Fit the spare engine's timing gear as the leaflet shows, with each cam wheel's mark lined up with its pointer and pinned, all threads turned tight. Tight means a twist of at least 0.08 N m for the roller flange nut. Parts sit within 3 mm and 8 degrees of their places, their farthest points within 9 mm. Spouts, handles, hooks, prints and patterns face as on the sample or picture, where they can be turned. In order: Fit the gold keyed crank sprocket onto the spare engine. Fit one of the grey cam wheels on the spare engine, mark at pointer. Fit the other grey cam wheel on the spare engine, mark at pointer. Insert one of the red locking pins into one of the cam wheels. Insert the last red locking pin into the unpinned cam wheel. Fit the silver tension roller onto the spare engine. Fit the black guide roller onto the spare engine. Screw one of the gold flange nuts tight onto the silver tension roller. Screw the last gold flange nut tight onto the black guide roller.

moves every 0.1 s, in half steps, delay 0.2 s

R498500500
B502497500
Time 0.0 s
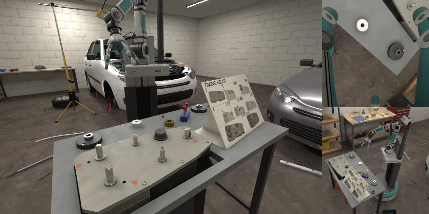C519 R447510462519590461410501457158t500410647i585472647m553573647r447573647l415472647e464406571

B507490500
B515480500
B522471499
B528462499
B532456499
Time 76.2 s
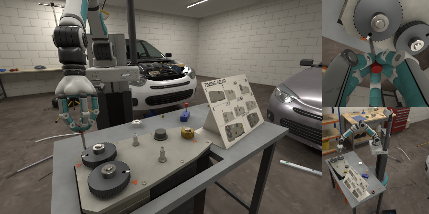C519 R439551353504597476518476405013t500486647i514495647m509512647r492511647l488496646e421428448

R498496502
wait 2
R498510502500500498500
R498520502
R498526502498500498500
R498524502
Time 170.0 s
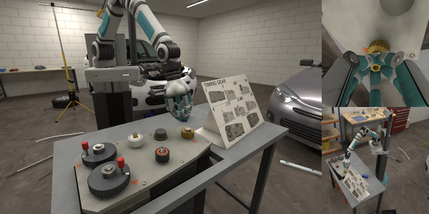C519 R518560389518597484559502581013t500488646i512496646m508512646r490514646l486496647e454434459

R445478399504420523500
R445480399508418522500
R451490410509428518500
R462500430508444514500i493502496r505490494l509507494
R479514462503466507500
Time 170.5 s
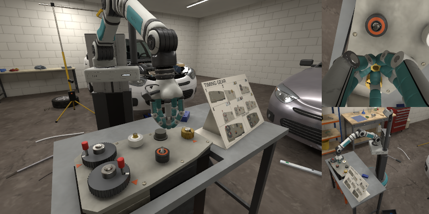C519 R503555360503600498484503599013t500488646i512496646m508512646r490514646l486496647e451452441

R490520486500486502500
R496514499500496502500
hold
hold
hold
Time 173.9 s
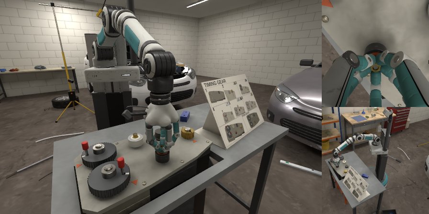C519 R499570354500600500583500556013t500488646i512496646m509512646r490514646l486497647e452465435

R497498508502604500500
R497498508502606500500
R497498508500606500500
R499498508500604500500t499504498i495503497m493493495l510504494
R499498506500604500500
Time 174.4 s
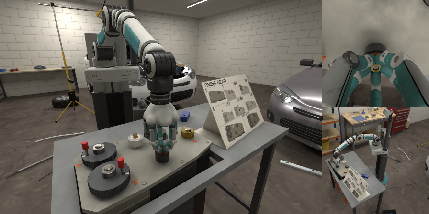C519 R500570355500600500592500462014t500489646i512497646m509513646r490515646l486497646e452464435

R499498506502604500500
R499498506502604500500
R501498504500604500500
R501498504500604500500
R501498504500604498500
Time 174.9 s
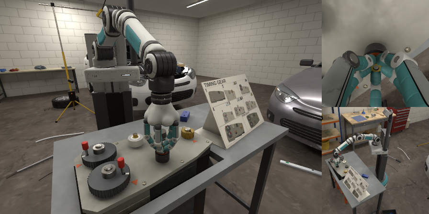C519 R500570355500600500530500405014t500489646i512497646m509513646r490515646l486497646e452465435

R500498502500606498500
R500498502500606500500
R500498502500604500500
R500498502500604500500
R500498500500604500500m491494495l510504494
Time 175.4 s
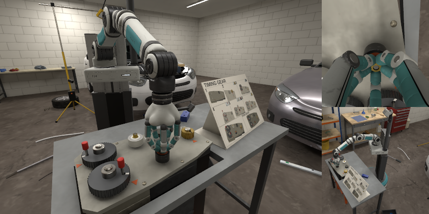C519 R501571355500600500438500422013t500488646i512497647m509512646r490514646l487497646e452465435

R500498500500604500500
R498498500500604498500
R498498500500604498500
R496498499500604500500
R496498499500602500500
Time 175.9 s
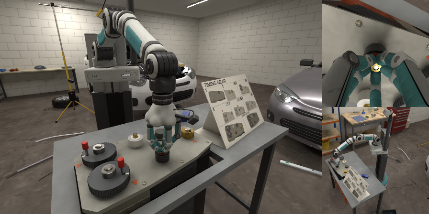C519 R501571354500600500401500517013t500488646i512497647m509513646r490514646l487496646e453467435

R496498501500586500500
R496498501500564500500t500503499i496503498m494495496r504491496l508503496
R498498502500536500500t500501500i499501500m498498499r501497499l503501499
Rt500500499i501500500m500501500r500501500l499500500
Rt500499500m500501500
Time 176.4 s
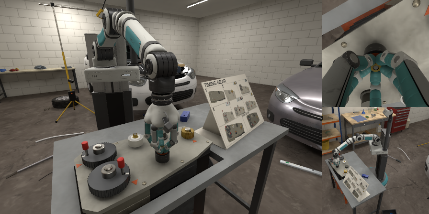C519 R500571354500600500433500574014t500488646i512497647m508513646r490514646l486496647e452467434

Ri501500499r499501499l499500499
Rt500499500m500501500
Rt500497500i503499500m502503500r498502500l497499500
Rt500492500i507497500m504506499r496505500l494498500
hold
Rm502502500r497502500l497499500
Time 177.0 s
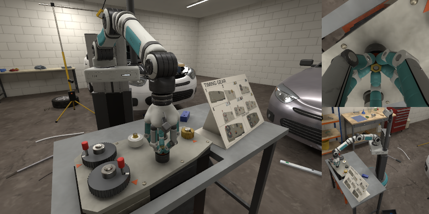C519 R501571354500600500434500576022t500484646i516496646m511516646r488518646l483495646e452467434

Rr499500501
R495496505t500499500r501498501
R494496509m500499500
Rr502498500
hold
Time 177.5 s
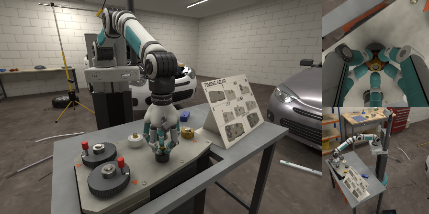C519 R500571354500600500434500576029t500479647i520493646m513518646r486519647l480494646e452467434

hold
R498498502500474500500
R498498502500446500500
R498498502500422500500
R498498502500404500500
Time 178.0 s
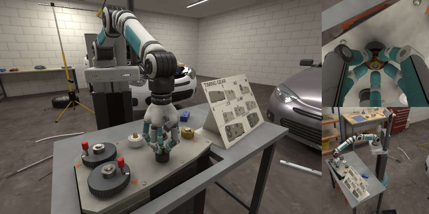C519 R500571354500600500425500566028t500479647i521493646m513518646r487518647l480494646e452466435

R498498502500396500500
R497498504500394498500
R497496504500394498500
R498496502500394500500
R498498502500392500500
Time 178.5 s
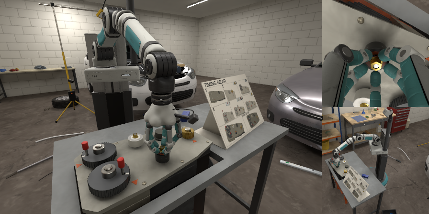C519 R500571355500600500404500472028t500478647i521493646m513518646r487518647l480494646e452466435

R498498502500392500500
R498496502500394500500
R498496502500394500500
R498498502500394498500
R498498502500394498500
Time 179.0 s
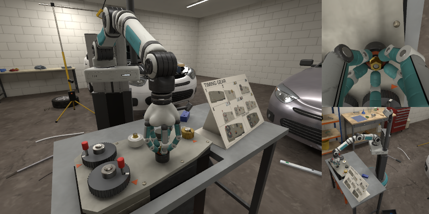C519 R500570355500600500462500407028t500478647i521493646m513518646r487518647l480494646e452466435

R498498502500394500500
R498496502500394500500
R498496502500394500500
R498498502498394500500
R497498504498394500500
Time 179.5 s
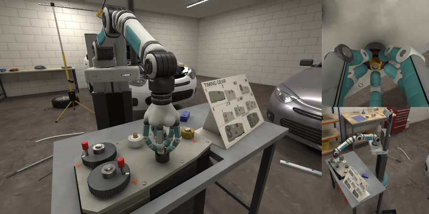C519 R500570354500600500565500424028t500478647i521493646m513518646r487518647l480494646e452466435

R497498504500394500500
R498496502500394500500
R498496502500394500500
R498496502500394500500
R498498502500394500500
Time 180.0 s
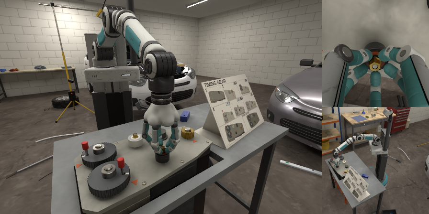C519 R500570354500600500600500503028t500478647i521493646m513518646r487518647l480494646e452465435

R498498502500394500500
R498498502500394500500
R498498502500394500500t500501500i499500500r500499500
R497498504500408500500t500504500i496501500m498497500r503496500l504501500
R497496504500428500500t500505500m497497500
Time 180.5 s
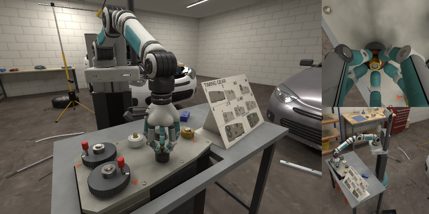C519 R500570354500600500552500585028t500479647i521493646m513518646r487518647l480494646e452466435

R498496502500458498500t500505500i496502500m497497500r503496500l504501500
R498498502500484498500t500505500i495502500m497496500r503495500l504501500
R498498502t500499500m498496500l504501500
Rt500499500i496501500m498496500l504501500
R497498504498502500500t500505497i495501497m498496497r503495496l505501497
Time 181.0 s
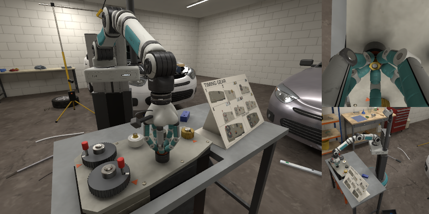C519 R500570354500600500510499599016t500484647i515495647m510513647r491512647l484495647e452466435

R498498502498522500500t500511495i489503493m494492494r507490493l511503493
R498498502500546500500t500515492i483506488m491488489r511485488l517505488
R498496502500572500500m491489491
R498496502500594500500t500509495i489504493m494493495r507489492l513501493
R498494502500604500500t500509495r506488492
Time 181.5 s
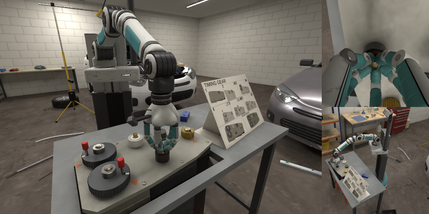C519 R500571354500600500533500594011t500485646i512496645m508510644r493511646l486497645e452465435

R498494502500606500500t500511494i487505492m493492494r507487491l515500492
R498496502500606500500t500512493i485506490m491490492r508485489l517501490
R498496502500606500500
R497496504500606500500
R495496503500608500500i486506491l517500490
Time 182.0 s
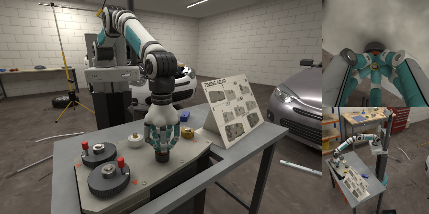C519 R500571354500600500596500527011t500485646i512496645m508510644r493511646l486497646e452466435

R495494503500608500500
R495494503500606498500
R495496503500606498500
R495496503500606500500
R495494503500606500500
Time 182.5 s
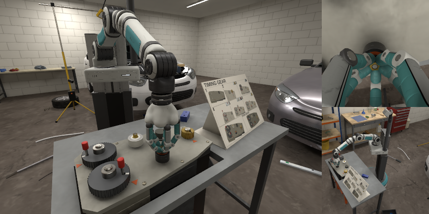C519 R500571354500600500568500426011t500486646i513496645m508510644r493511646l486497645e452465435

R495496503500606500500
R495496503500606500500
R497494504500606500500
R497496504500606498500
R497496504500608498500
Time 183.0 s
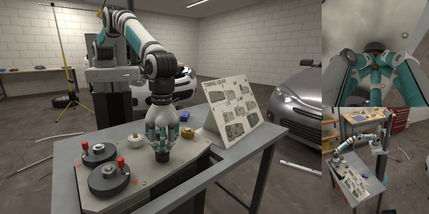C519 R500571354500600500476500403011t500486646i513497645m508511645r493511646l486497645e452466435

R497494506500608500500t500513493i486506491r508484490l517499491
R497496504502606500500
R497496504500606500500
R497496506500606500500
R497496504500606500500
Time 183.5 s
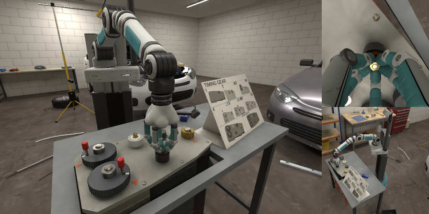C519 R500571354500600500405500468011t500485646i513497645m507511645r492511646l486496645e452466435

R497496504500606500500
R497496504500606500500i486504491m492491493r508486490l515501491
R497496504500594500500t500506497i493502496m496495497r504493496l507501496
R497496504500576500500t500500499i499500500m501500500r501500500l500501500
R499496504500550500500t500499500i501500500r500501500l499500500
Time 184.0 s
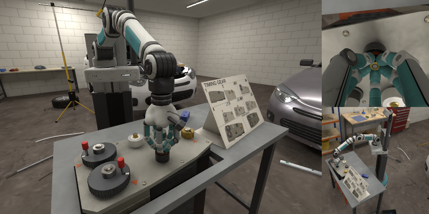C519 R500571354500600500419500559011t500485646i513497646m507511645r492510646l486495646e452466435

R499496504500522500500m500501500
Rt500500499i501500499m500501499r499500499l500499499
Rt500499499i501500499m500502499r498501499l499499499
Rt500496499i504499499m502504499r496503499l496498499
Rt500496500r497503500l496498500
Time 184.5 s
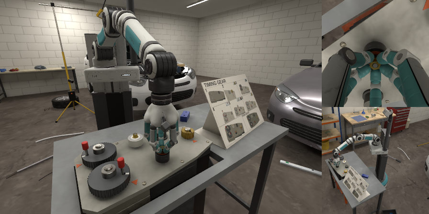C519 R500571355500600500434500575016t500482646i516496646m509512645r491512646l484495645e452466435

Rm501502501l498499501
R496498501500486500500i502499501m501501502r499503501l499499501
R496498501500462500500i501499501m502501502r499502501l499500501
R498498502500436500500m502501501r499502501
R498496502500414500500i501499501
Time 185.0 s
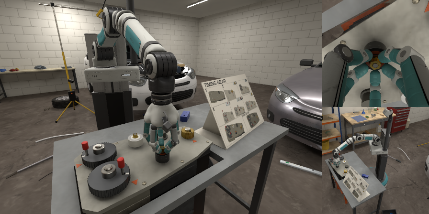C519 R500571355500600500425500566024t500479646i520495646m511516646r488516646l481494646e452466435

R498498502500400498500
R498498502500396498500m501501500
R498498502500398500500
R498496502498398500500
R498496502500396500500l499499500
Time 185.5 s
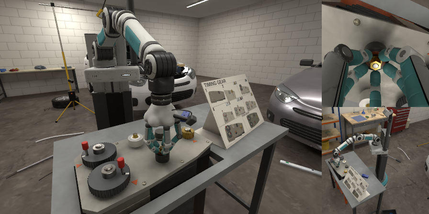C519 R500571354500600500401500483026t500479646i521494647m513517646r488517646l481494646e452466435

R498496502500396500500
R498498502500398500500
R497498504500398498500
R497498504500396498500
R498498502500396500500
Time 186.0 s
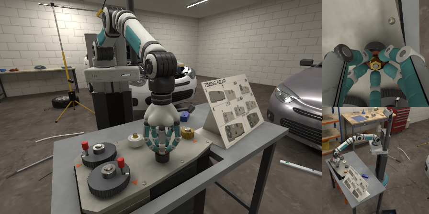C519 R500571354500600500449500414026t500479646i521494647m513517646r488517646l480493646e452466435

R498496502500398500500
R498498502500398500500
R498498502500398500500
R498498502500396500500
R498496502500396500500
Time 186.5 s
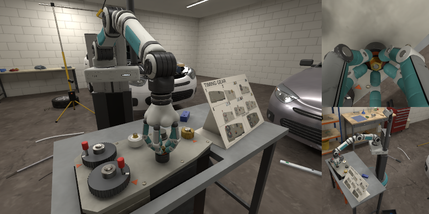C519 R500571354500600500550500413026t500479646i521494647m513517646r488517646l480493646e452466435

R498496502500398500500
R498498502500398500500
R497498504500396500500
R497498504500396498500
R500496502500398498500
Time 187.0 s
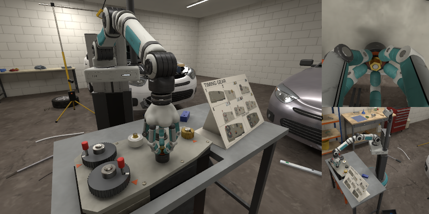C519 R500571355500600500600500492026t500479646i521494647m513517646r488517646l480493646e452466435

R498498502498398500500
R498498502498396500500i499500500m500501500
R498496502500408500500t500503500i496501500m498498500r502497500l503501500
R498496502500428500500t500504500i495501500m498497500r503496500l504502500
R498498502500456500500i495501500
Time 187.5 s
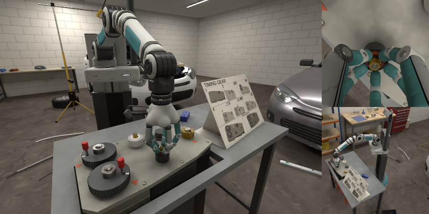C519 R500571354500600500566500575026t500479646i520494647m513517646r488517647l480493646e452466435

R498498502500482500500t500504501i494502500m498497501r503496500l504502501
Rt500504500m497497500r502497500l504501500
Rt500504500m497496500r501499500l504501500
Rt500503498i495501497m498497498r503496497l505501497
R497498504500516500500t500507496i488504493m495492494r507490493l511503493
